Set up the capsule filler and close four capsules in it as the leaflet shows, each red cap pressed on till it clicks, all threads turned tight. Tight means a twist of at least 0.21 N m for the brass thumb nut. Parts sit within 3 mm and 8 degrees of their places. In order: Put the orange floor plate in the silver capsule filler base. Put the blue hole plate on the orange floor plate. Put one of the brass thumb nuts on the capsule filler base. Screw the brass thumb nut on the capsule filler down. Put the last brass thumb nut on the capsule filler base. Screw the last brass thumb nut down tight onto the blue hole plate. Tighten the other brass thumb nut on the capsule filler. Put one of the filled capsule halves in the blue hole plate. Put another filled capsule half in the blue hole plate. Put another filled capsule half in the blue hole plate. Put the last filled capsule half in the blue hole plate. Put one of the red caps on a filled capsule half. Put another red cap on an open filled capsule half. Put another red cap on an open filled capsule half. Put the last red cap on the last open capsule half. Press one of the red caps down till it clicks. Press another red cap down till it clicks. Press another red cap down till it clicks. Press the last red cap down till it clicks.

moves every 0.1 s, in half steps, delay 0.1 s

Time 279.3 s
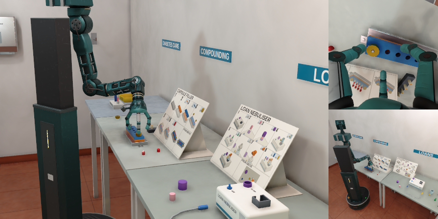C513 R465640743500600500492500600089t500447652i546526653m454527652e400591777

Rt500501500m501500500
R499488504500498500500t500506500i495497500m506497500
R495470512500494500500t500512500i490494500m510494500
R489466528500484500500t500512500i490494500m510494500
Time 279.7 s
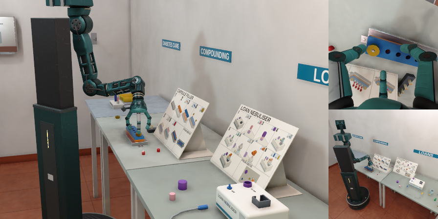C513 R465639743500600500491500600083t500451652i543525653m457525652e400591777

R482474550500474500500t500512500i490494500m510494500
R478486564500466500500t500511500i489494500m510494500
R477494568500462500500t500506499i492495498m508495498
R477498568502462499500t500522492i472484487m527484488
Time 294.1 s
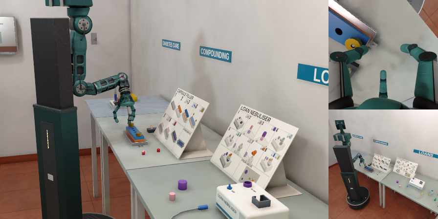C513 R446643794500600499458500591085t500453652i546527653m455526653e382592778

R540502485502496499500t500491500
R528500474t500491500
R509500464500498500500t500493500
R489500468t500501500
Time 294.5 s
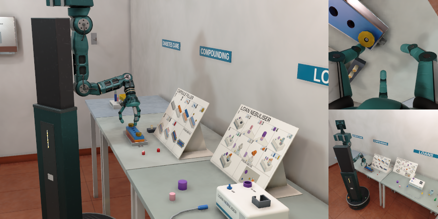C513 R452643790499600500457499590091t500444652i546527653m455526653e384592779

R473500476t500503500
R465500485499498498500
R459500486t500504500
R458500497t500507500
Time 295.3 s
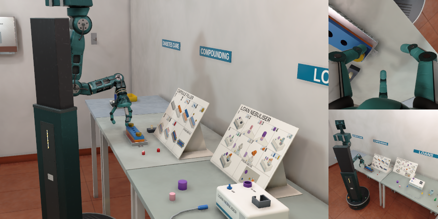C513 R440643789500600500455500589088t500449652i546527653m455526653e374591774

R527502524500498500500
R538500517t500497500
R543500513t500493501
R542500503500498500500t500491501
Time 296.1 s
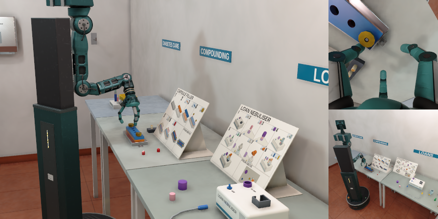C513 R452643789500600500453500588092t500443653i546527653m455526653e383592779

R473500476
R464500483500498500500t500503500
R461500486
R457500495500500500500t500507500
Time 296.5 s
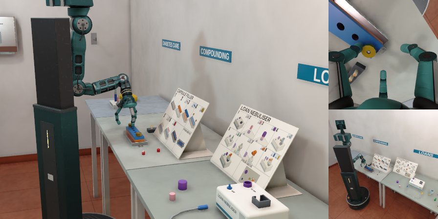C513 R446643785500600500452500588093t500441653i546527653m455526653e376591776

R459500509t500508500
R469500523500498500500t500508499
R488500532t500504499
R509502533t500499500
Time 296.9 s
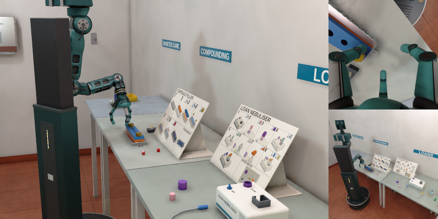C513 R439643789500600500451500587087t500450652i546527653m455526653e373590773

R528502526
R536500517500498500500t500497501
R541500514t500493501
R542500503t500491501
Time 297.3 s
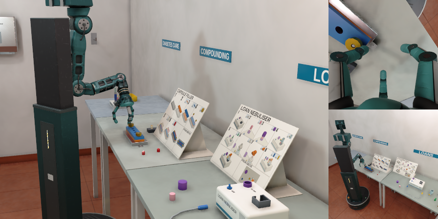C513 R445643794500600500450500587085t500453652i546527653m455526653e379591776

R541500489502498499500t500490500
R529500476t500490500
R512500466500498500500t500492500
R492500469t500501500
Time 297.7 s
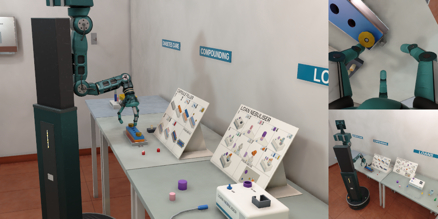C513 R451643789500600500449500586092t500442653i546527653m455526653e382592778

R474500474500498500500t500504500
R466500480
R460500484t500504500
R459500494500500500500t500507500
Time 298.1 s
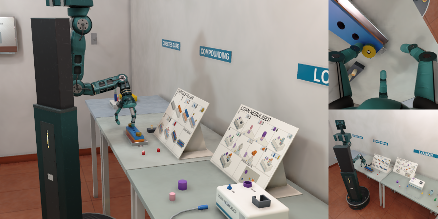C513 R445643785500600500448500586093t500441653i546527653m455526653e375591776

R458500507500498500500t500508500
R469500523t500508500
R486500533t500505499
R508502531t500499500
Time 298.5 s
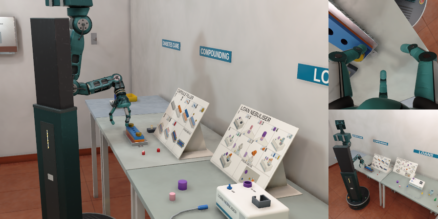C513 R439643788500600500448500585087t500450653i546527653m455526653e372590772

R525502524501498502500
R534500520500498500500
R542500518t500493501
R543500505500498500500t500491500
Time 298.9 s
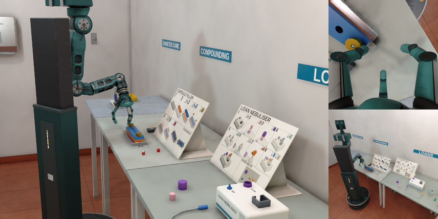C513 R444643793500600500447500585085t500453652i546527653m455526653e378591776

R541500491t500490500
R531500477500498500500t500490500
R513500465500498500500t500493500
R493500467t500501500
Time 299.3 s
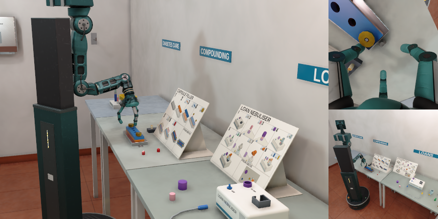C513 R451644789499600500446500584092t500443653i546527653m455526653e381592778

R474500474500498500500t500504500
R475500484
hold
R493500498500500500500t500506500
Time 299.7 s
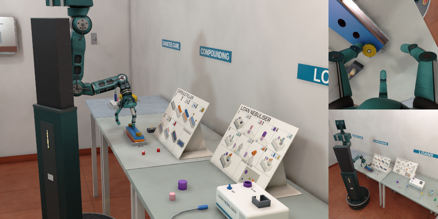C513 R447644785500600500445500583093t500442653i546527653m455526653e376591776

Rt500507500
R494500502t500508500
R485500498t500509500
R473500493
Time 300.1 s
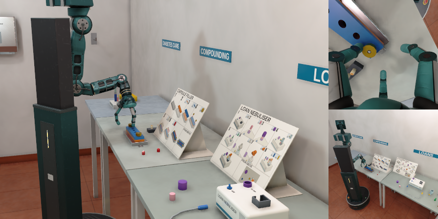C513 R447643785500600500444500583092t500442653i546527653m455526653e375591776

R462500496t500511500
R458500507t500511499
R469500523t500510499
R487500535t500506499
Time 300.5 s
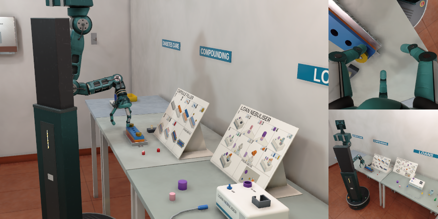C513 R439643786500600500445500583086t500452652i546527653m455526653e370590773

R507502533t500497501
R524502527t500494501
R534500520
R538498517t500493500
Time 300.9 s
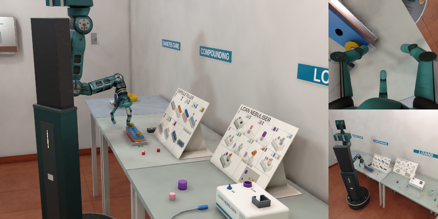C513 R442644792499600500445500584085t500454652i546527653m455526653e376591774

R541500506t500491500
R542500493t500490500
R531500477t500490500
R514500467
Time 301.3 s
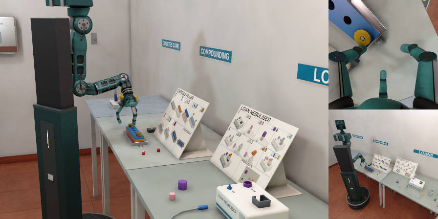C513 R450644791499600500445500583091t500444652i546527653m455526653e381592778

R494500469t500501500
R476500473t500504500
R465500478
R462500483t500504500
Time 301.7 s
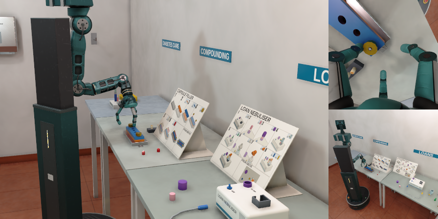C513 R447644785500600500445500583093t500441652i546527653m455526653e376591776

R459500492t500507500
R458500507t500508500
R468500521t500509500
R486500531t500505500
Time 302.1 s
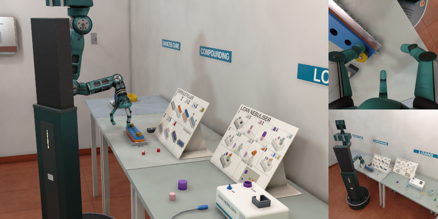C513 R439643786500600500445500583088t500448652i546527653m455526653e370590773

R506500531t500499500
R526500526
R535500522t500497500
R540500518t500494501
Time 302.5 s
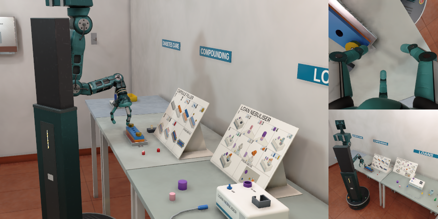C513 R442643792499600500445500584085t500453652i546527653m455526653e376591774

R543500507t500491501
R542502493t500490501
R531502477t500490500
R514500467
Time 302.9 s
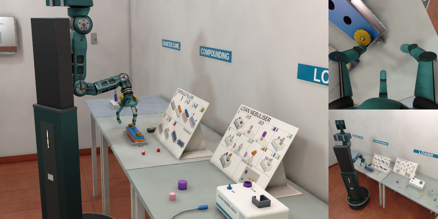C513 R450644791499600500445500584091t500444653i546527653m455526653e381591778

R494498469t500501500
R476498473t500504500
R480492479
R492482479
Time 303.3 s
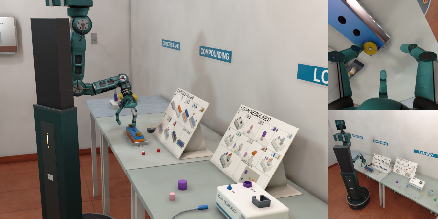C513 R448643785500600500445499583092t500443653i546527653m455526653e377591777

R502480485t500505500
Rt500504500
Rt500501500
hold
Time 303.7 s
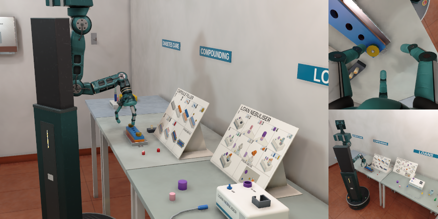C513 R448640783500600500445500583089t500448653i546527653m455526653e376591777

Rt500501500
R504496493500490500500t500506500i495497500m505497500
R512492482500476500500t500512500i490494500m510494500
R516496475500466500500t500512500i490494500m510494500
R517504473500462500500t500512500i490494500m511494500
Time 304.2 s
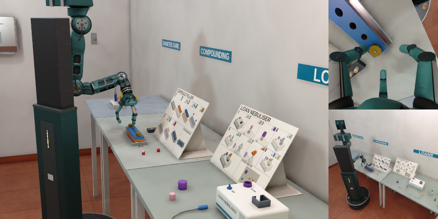C513 R450640781499600500436499576074t500456653i540523653m461523653e375591778

R513514480499462498500t500513500i489494500m511494500
R506524490499464498500t500513500i489494500m511493500
R501520498500456500500t500513500i489494500m511493500
R500508500500446500500t500513500i489493500m512493500
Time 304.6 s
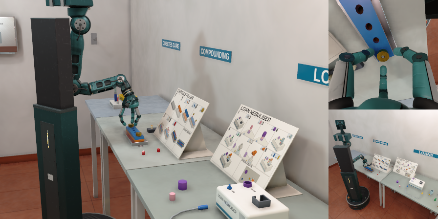C513 R452643778499600500417499555044t500472653i528516653m473516653e372590779

R500502500499456498500t500512499i489493499m512493499
R500500500499480498500t500502499i494496499m505497499
R498500501500506500500t500515492i483490490m517490489
R497500503500526500500t500531479i464479470m536479469
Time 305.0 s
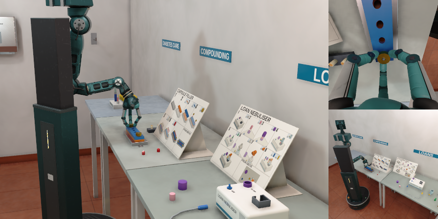C513 R452644777500600500406500534027t500478653i520511653m481511653e370590779

R499500502500544500500t500535476i462478466m538478465
R499498502502558499500t500536475i461477464m540477462
R499496502500566500500t500538472i458476459m543475456
R499496504500566500500t500541468i455474453m546473450
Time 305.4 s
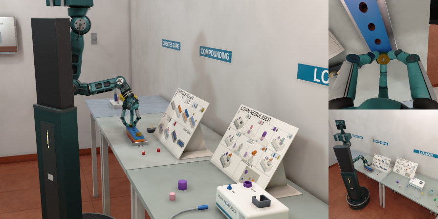C513 R452644777500600500422500563023t500481651i517510651m483510651e374591778

R499496504500568500500
R499496504500568500500
R499496504500568500500m546473449
R499496504500568500500
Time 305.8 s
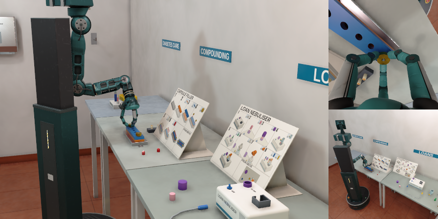C513 R452644777500600500461500592023t500481651i517510651m483510651e382592779

R499496504501568502500
R501496504501568502500
R501496504498550501500
R501496504498524501500
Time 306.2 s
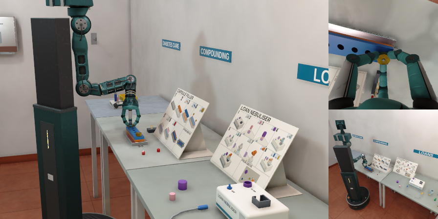C513 R452644777500600501508500600023t500481651i517510651m482510651e389592781

hold
hold
R498500501500500500500
hold
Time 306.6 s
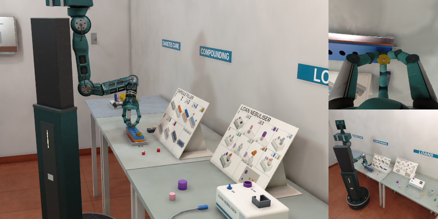C513 R452644777500600500513500599022t500482651i517510651m482510651e390592781

hold
hold
R500500500500500500500
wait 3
R501498502500496500500t500537473i458476459m543474455
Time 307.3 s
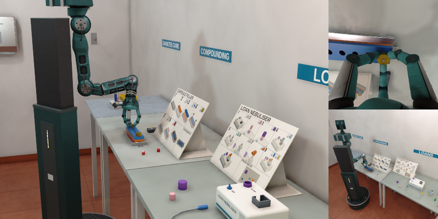C513 R452644777500600500513500599022t500482651i517510651m482510651e390592781

R501496504500492500500t500519490i477487486m524485485
R501496504500488500500t500499500i499500500m501500500
R501496504500480500500i501500500m499500500
R501498504500454500500t500499500i501500500
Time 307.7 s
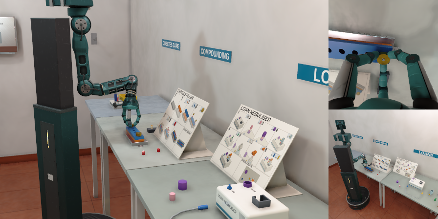C513 R452644777500600500506500600026t500479652i519511652m481511652e388592781

R501498502500430500500t500500499i501500499m499501499
R501498502500418500500t500499499i502501500m497501500
R498500501500416500500t500494499i507504500m493504500
R498500501500416500500t500492501
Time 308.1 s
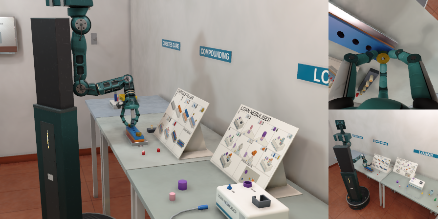C513 R452644778499600500456500590031t500476651i520512651m479512652e379591779

R499500498500416500500t500494501i505503501
R499500498501416498500t500498501i502501501
R500500500501422498500
R500498500499452498500
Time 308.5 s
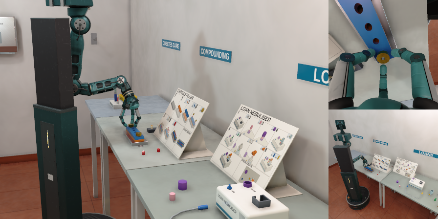C513 R452644778500600501412499547044t500470652i526515652m474515652e370590779

hold
hold
R502502499500500500500
hold
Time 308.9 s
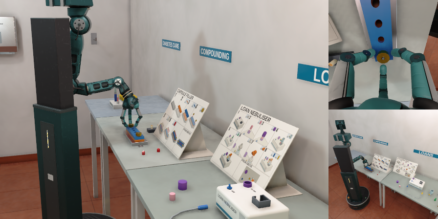C513 R452643778500600500406500534044t500470652i526515653m474515652e370590780

hold
Rt500503500i497499500m501499501
Rt500508500i493496500m506496501
Rt500512500i489494500m510494500
